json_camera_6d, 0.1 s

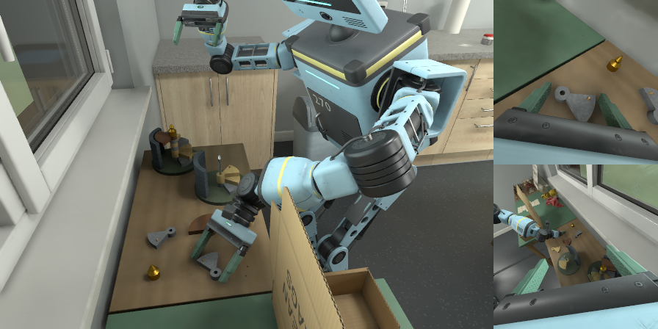R -153 -369 954, -15 93 -34, -98 -10 16, 110. L -88 240 757, -53 84 -12, -73 -38 56, 89. Base. Camera 639, 0 -83 -56
{"right": {"position": [-0.153, -0.369, 0.954], "rotation": [-0.110, -0.359, -0.927, -0.983, -0.102, 0.156], "gripper": 0.110}, "left": {"position": [-0.088, 0.240, 0.757], "rotation": [-0.428, -0.386, -0.817, -0.733, -0.381, 0.564], "gripper": 0.089}, "base": [0.000, 0.000, 0.000]}

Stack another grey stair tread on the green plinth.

{"right": {"position": [-0.153, -0.368, 0.954], "rotation": [-0.110, -0.359, -0.927, -0.983, -0.102, 0.156], "gripper": 0.110}, "left": {"position": [-0.088, 0.239, 0.757], "rotation": [-0.429, -0.385, -0.817, -0.733, -0.381, 0.564], "gripper": 0.049}, "base": [0.000, 0.000, 0.000]}
